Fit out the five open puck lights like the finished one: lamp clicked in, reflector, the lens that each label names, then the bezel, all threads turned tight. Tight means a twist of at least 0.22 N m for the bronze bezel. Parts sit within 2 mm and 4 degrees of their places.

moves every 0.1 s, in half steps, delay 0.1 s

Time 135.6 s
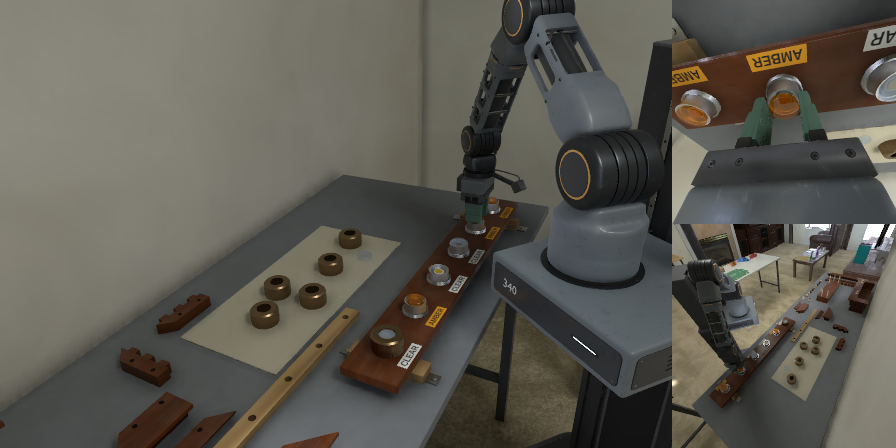C526 R580646549500600500449500414035e590526504

R500504500500500500512
hold
hold
hold
hold
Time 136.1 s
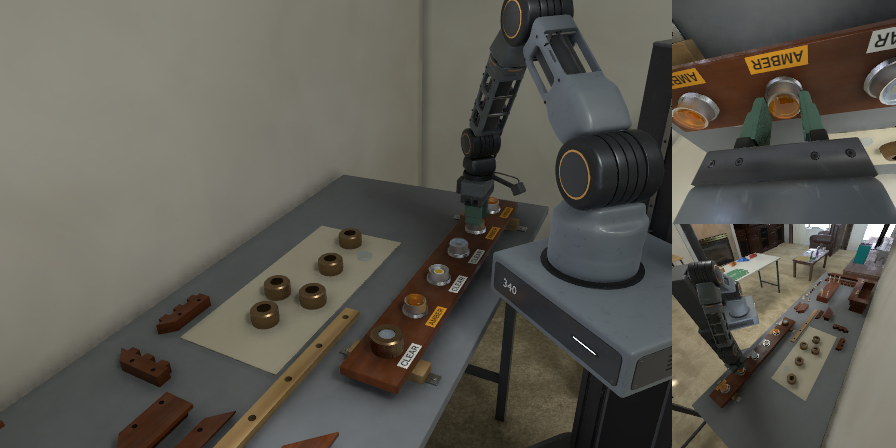C526 R580647549500600500449500414041e590527504

hold
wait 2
R485484496
R465468493
R430470489
R398484485
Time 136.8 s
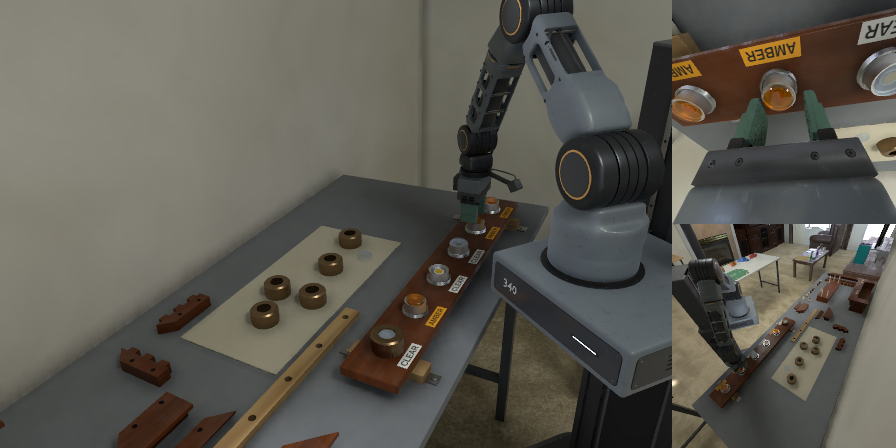C526 R577644549500600500449500414047e588525502

R379494483
R373498481
R372500480
R372502480
R372504480
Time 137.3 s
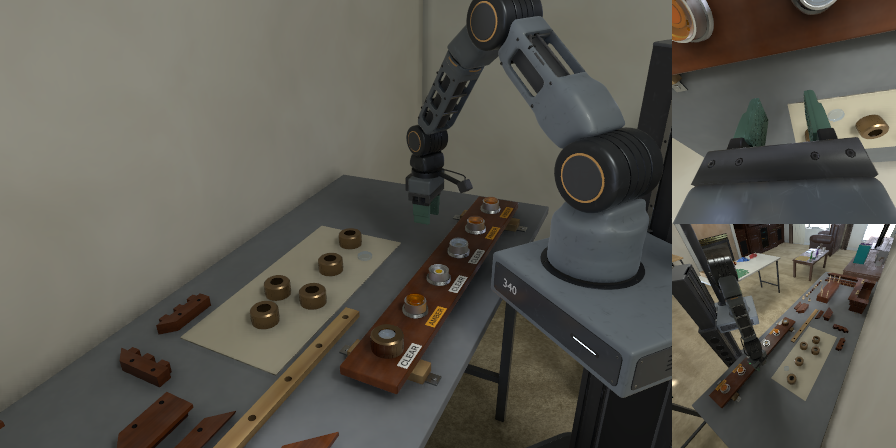C526 R546641544500600500449500414047e572527498

R375510480
R388524482
R407536487
R440542492
R472542497
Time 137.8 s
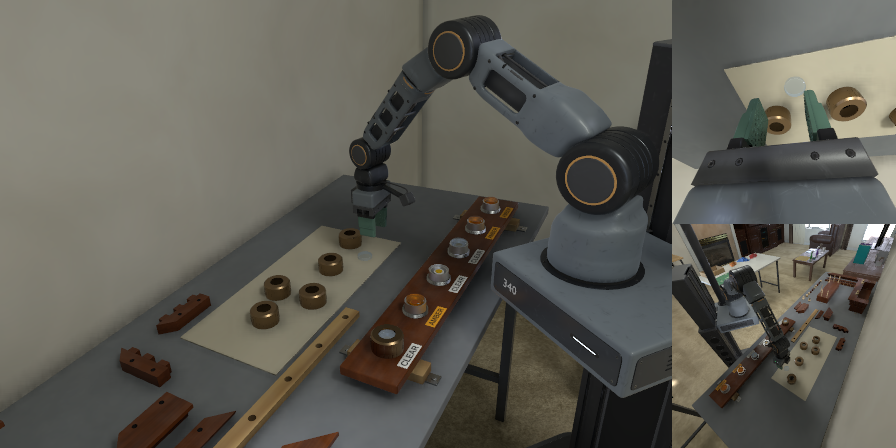C526 R514646539500600500449500414047e556538495

R491526498
hold
hold
R502500501
hold
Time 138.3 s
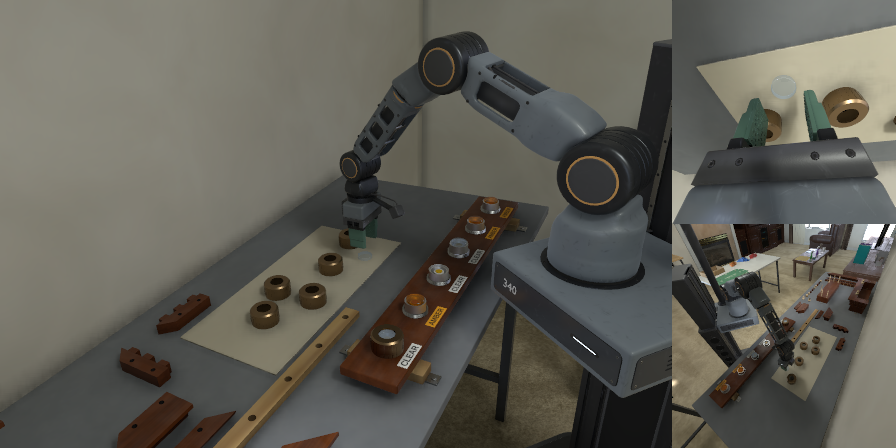C526 R511652538500600499449499414047e553543496

hold
R500516500
R500532500
R500540500
R501536498
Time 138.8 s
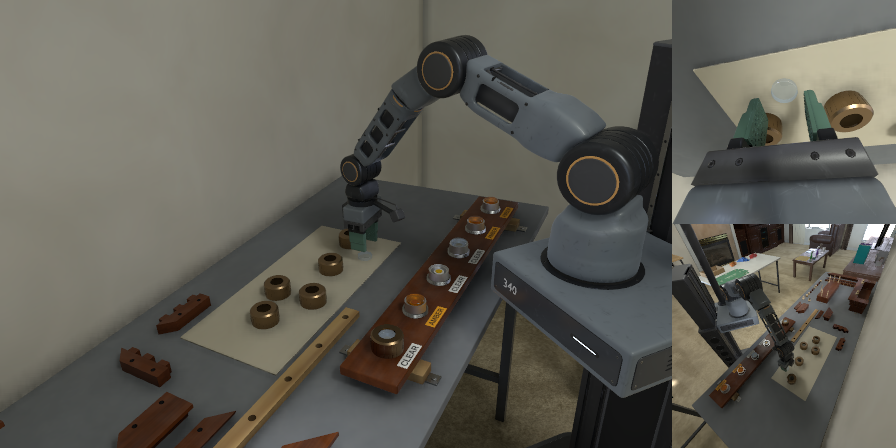C526 R511655538500600499449499414047e552545496

R501526498
R500516500500500500485
R500510500
hold
R500502500
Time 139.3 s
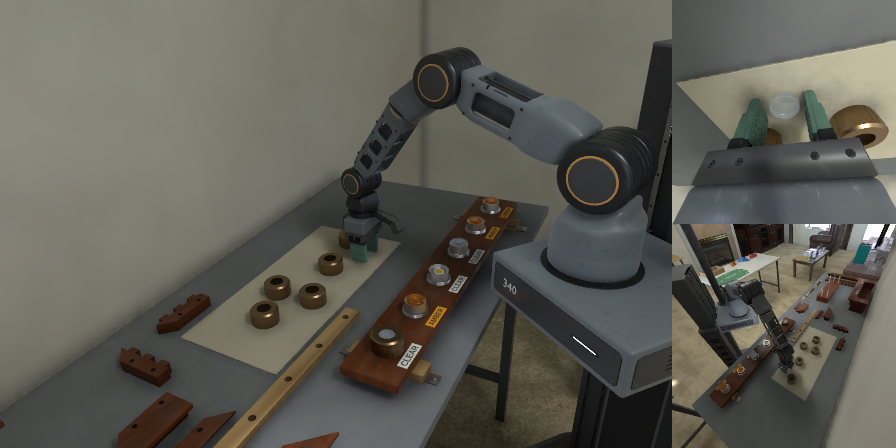C526 R511662538500600499449499414047e551550498

hold
hold
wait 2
R501476498
R502448497
R511424486
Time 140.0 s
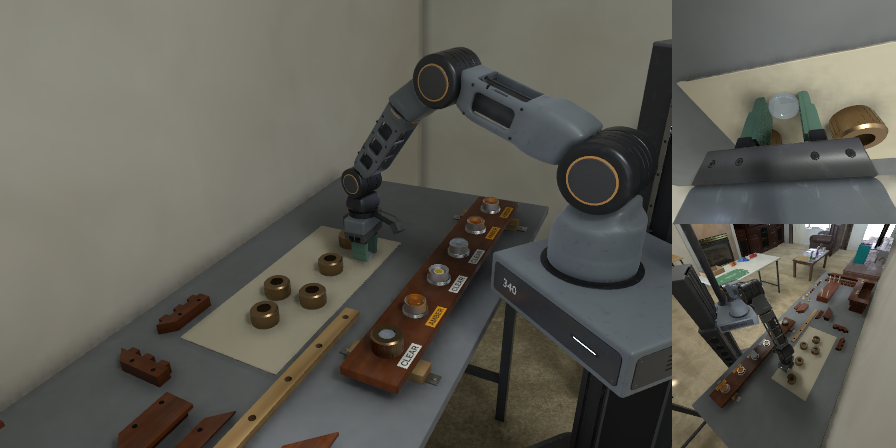C526 R511660538500600499449499414035e551548497

R525414471
R544422448
R563444427
R575470414
R579488409
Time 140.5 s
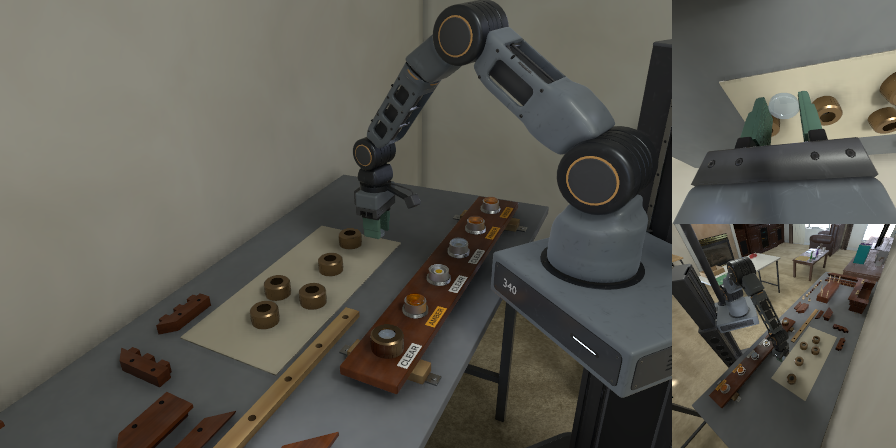C526 R520641527499600500449499414035e559527488

R580496408
R579498409
R571500416
R562504429
R544508448
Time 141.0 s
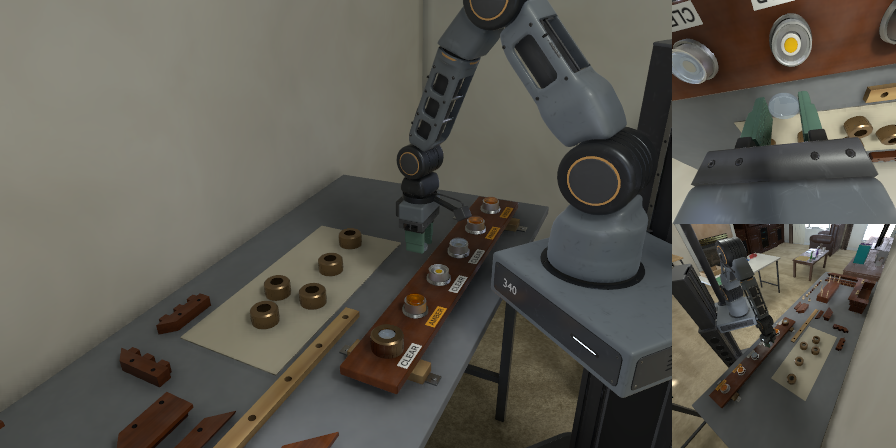C526 R541639503500600500449500414035e569514478

R528512466
R515508484
R505504494
hold
hold
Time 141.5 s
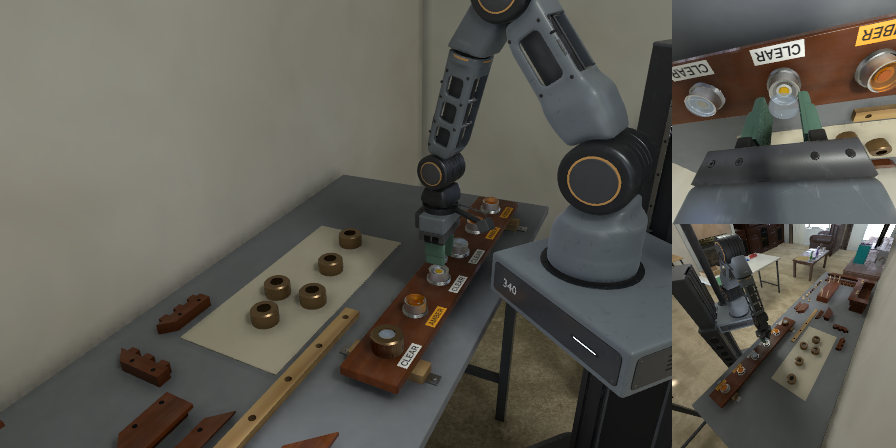C526 R548641495500600500449500414035e570512476

R500508500
R500518500
R499522502
R500520500
R500516500
